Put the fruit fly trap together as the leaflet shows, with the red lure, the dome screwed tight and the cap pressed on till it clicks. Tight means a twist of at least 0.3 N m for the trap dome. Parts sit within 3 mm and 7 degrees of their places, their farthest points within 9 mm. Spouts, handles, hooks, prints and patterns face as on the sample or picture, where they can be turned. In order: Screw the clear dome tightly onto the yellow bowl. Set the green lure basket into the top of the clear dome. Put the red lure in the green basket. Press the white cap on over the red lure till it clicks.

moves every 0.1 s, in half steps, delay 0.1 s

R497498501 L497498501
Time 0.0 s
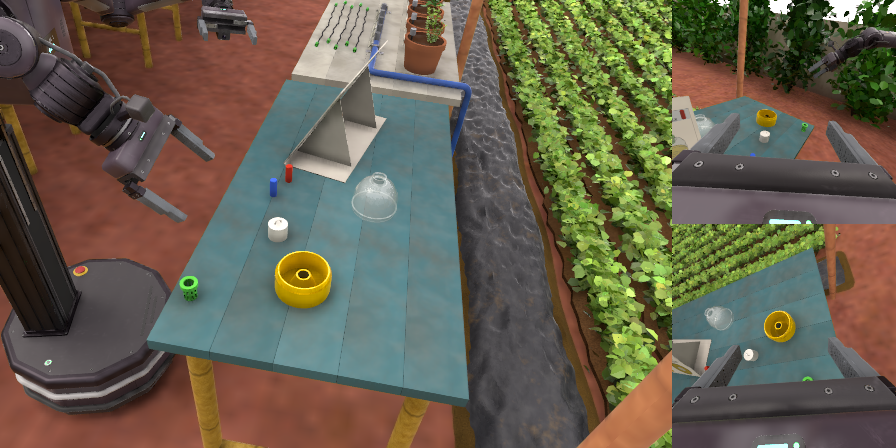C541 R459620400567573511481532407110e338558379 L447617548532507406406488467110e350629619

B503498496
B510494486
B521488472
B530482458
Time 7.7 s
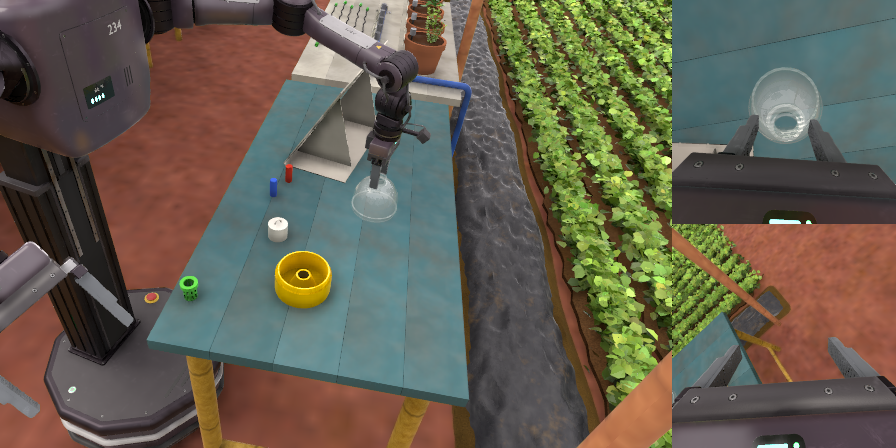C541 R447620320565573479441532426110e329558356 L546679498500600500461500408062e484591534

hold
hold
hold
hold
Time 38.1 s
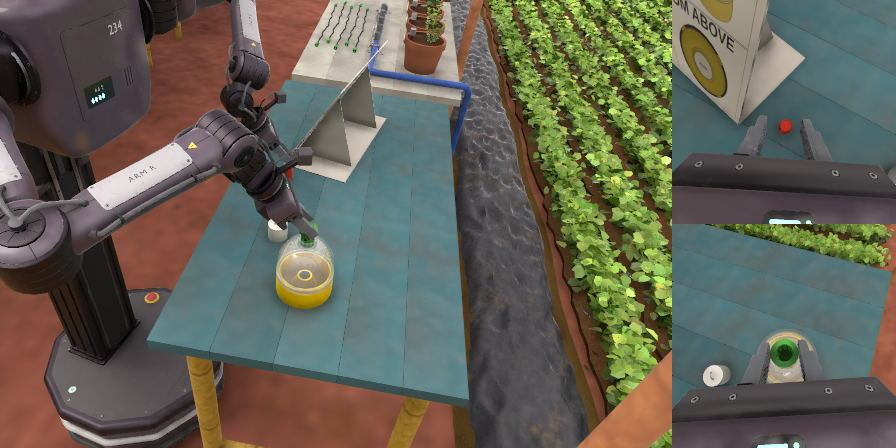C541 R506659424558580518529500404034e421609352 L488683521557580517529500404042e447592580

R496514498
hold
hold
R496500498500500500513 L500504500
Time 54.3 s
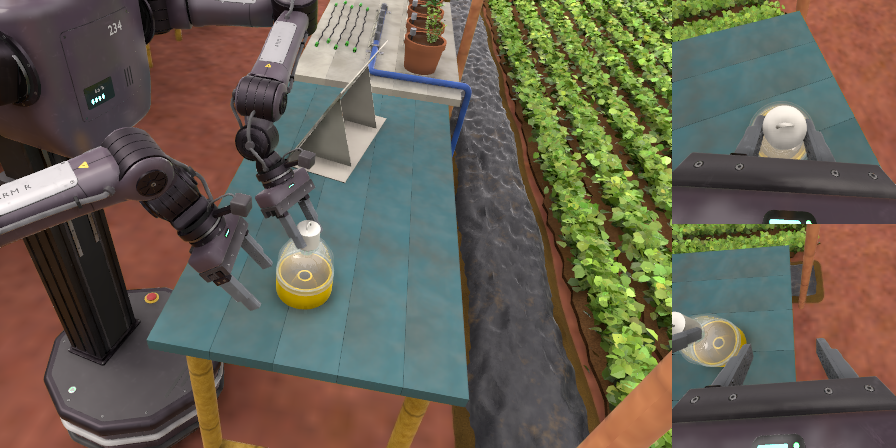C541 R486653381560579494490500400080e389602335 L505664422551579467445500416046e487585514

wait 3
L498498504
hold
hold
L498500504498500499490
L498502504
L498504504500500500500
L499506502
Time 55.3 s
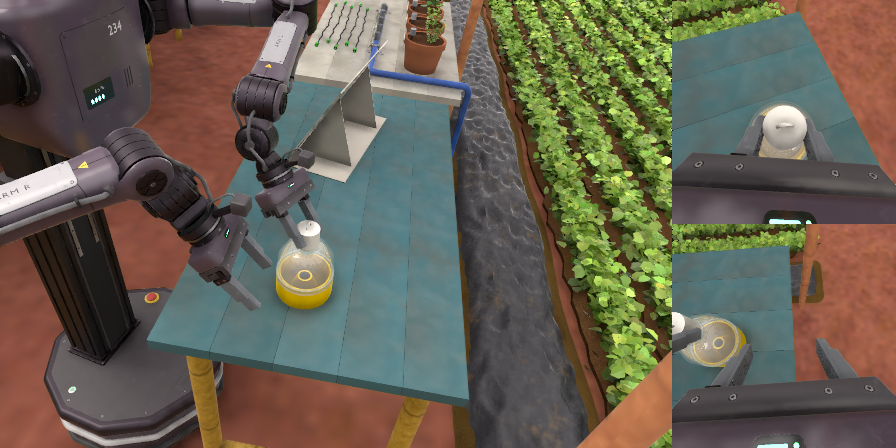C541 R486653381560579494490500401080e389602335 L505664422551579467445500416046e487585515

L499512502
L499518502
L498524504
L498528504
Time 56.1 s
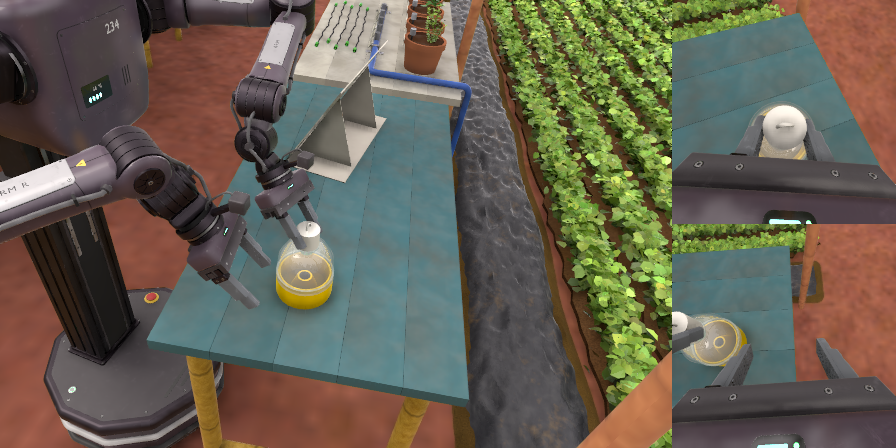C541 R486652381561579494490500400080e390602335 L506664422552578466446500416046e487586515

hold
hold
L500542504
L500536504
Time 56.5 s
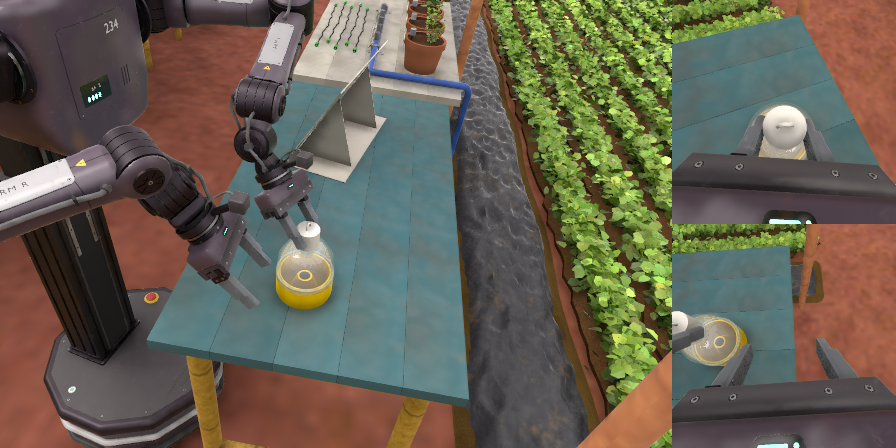C541 R486653381561579494490500400080e390602335 L506664422553578466446500416046e487586515

L499524502
L499512502
L499502502
L499492502
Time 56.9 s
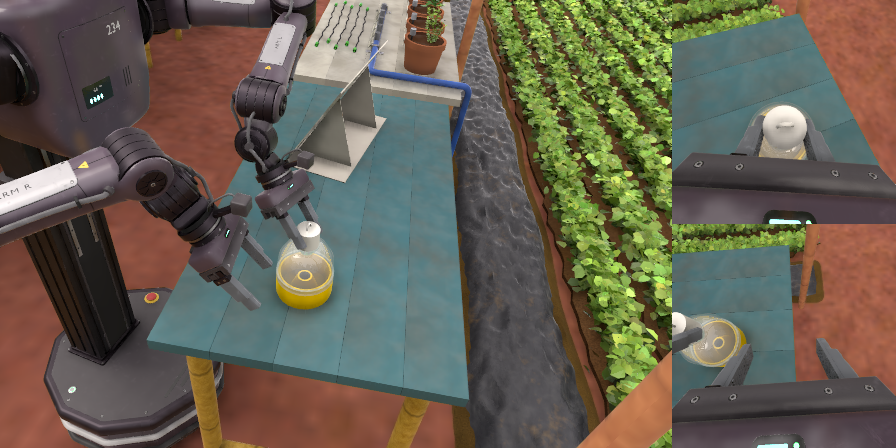C541 R487653381560580494490500401080e390602335 L506664422552578466446500416045e487586515

L497492503
L495492502
hold
hold
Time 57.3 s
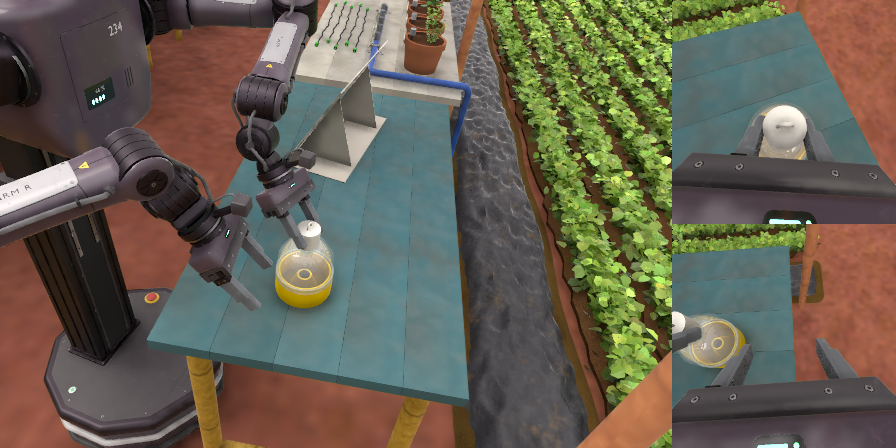C541 R487653381560579494490500400080e389602335 L506664422551579467445500416045e487585515

hold
hold
L499504502e500494496
L498506504500500500513e499496497
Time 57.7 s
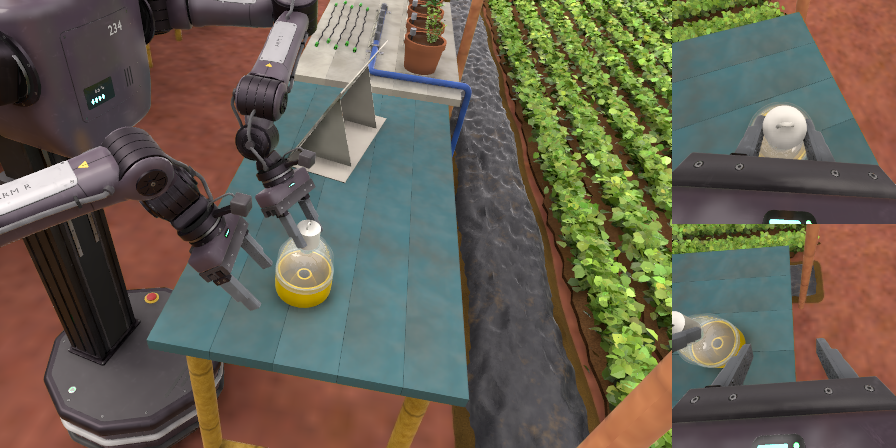C541 R487653381560579494490500401080e389602335 L506664422551579467445500416045e487585515

L498504504
hold
hold
L499500502
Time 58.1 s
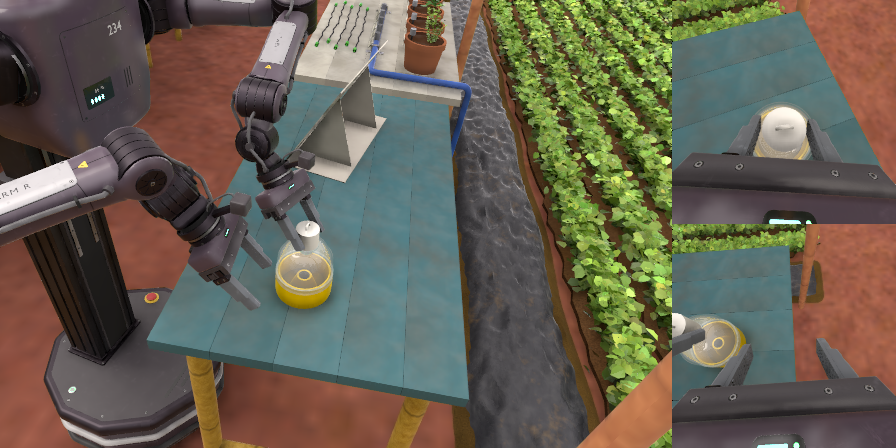C541 R486653381560579494490500401080e389602335 L506664422551579467445500416057e487585514

hold
hold
hold
L497488503
L493474506
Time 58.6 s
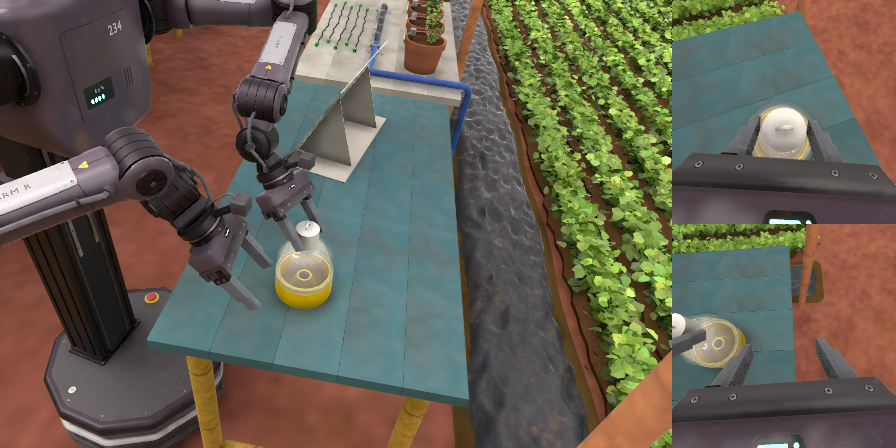C541 R486653381560579494490500400080e389602335 L506664422551579467445500416058e487585514

L487458514
L485446524500498500521
L482442542
L476450561500496500500
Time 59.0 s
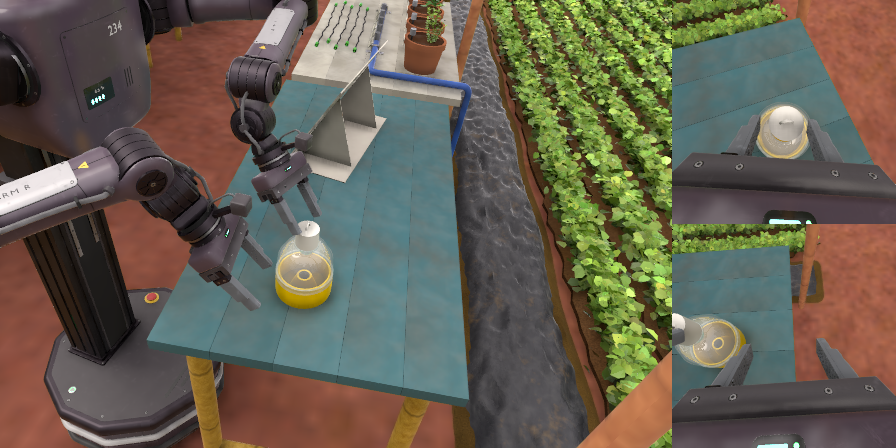C541 R486653381560579494490500401080e389602335 L503655426551579467446500416058e487581517

L475466579500494500500
L475480585500492500500e485474565
L477488579500494500500e481470559
L481496566500496500500e482482553
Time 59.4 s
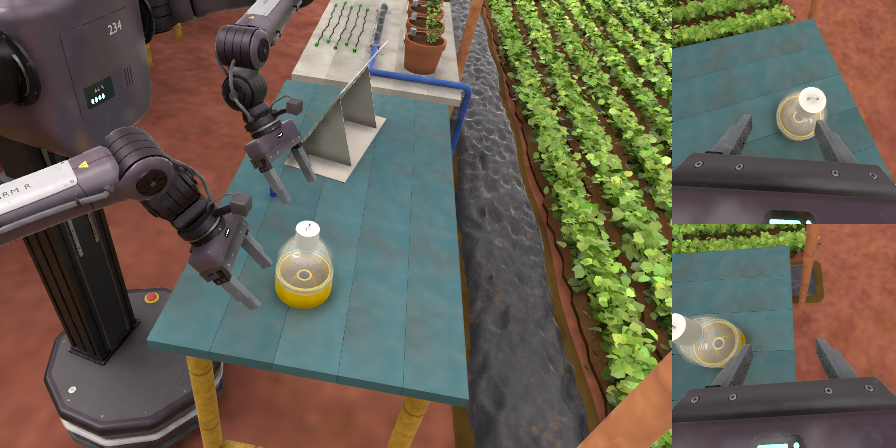C541 R487653381560579494490500400080e389602335 L498648442553579469450500414079e484575530

L488500538
L495500511500498500500
hold
hold
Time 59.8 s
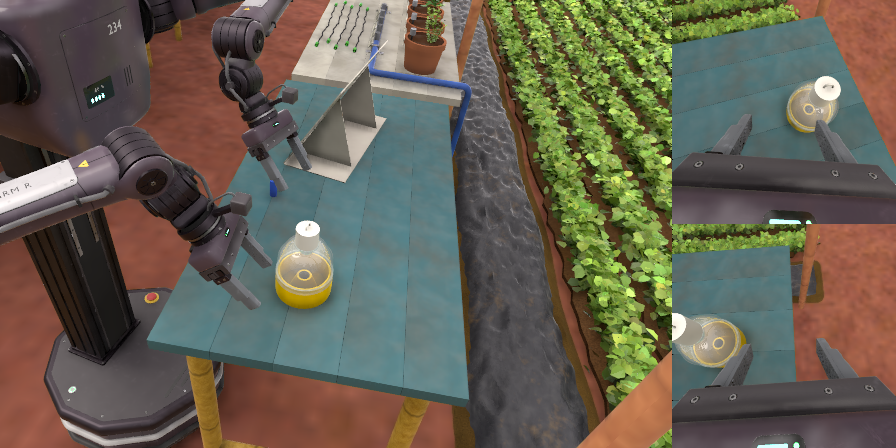C541 R487653381560579494490500401080e389602335 L496648449553579470451500413079e482573537

hold
hold
hold
L499498502
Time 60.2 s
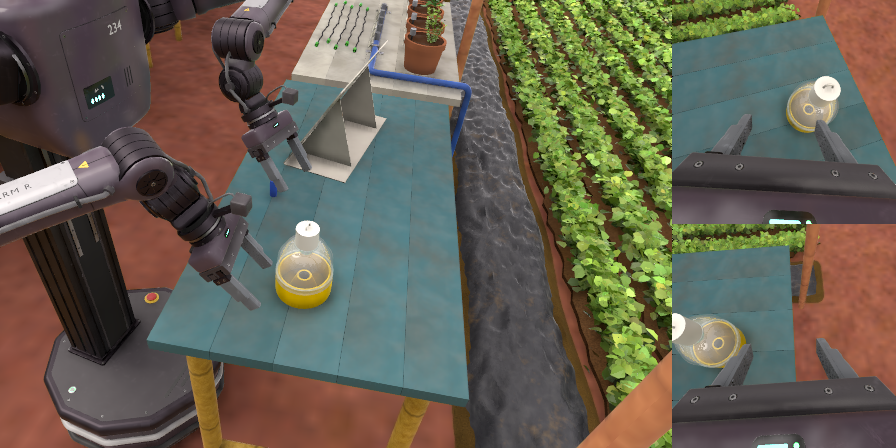C541 R486653381560579494490500400080e389602335 L496648449553579470451500413079e482573537

hold
hold
hold
hold
hold
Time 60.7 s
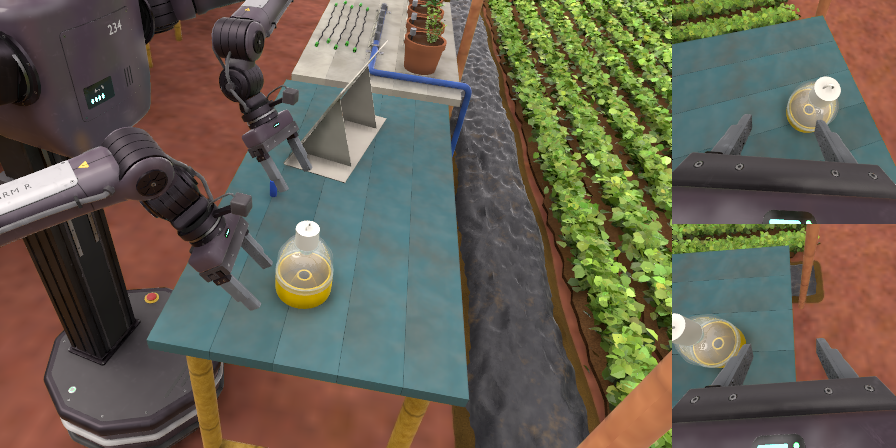C541 R487653381560579494490500401080e389602335 L496648449553579470451500413079e482573537

hold
hold
hold
hold
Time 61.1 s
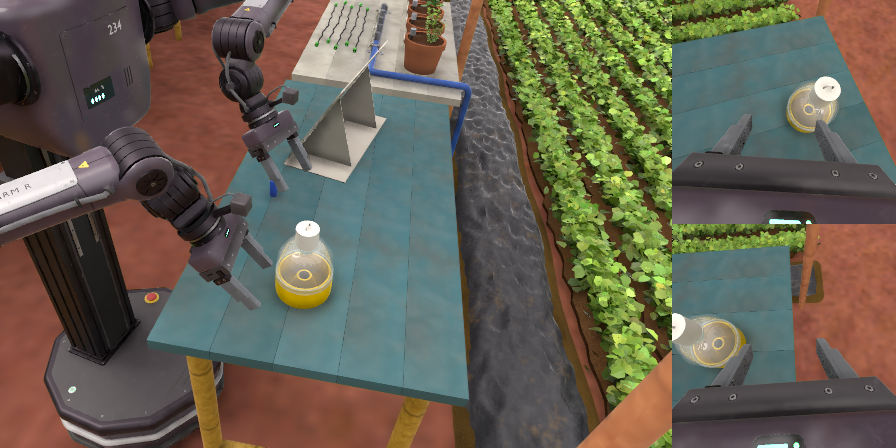C541 R487653381560579494490500401080e389602335 L496648449553579470451500413079e482573537

done
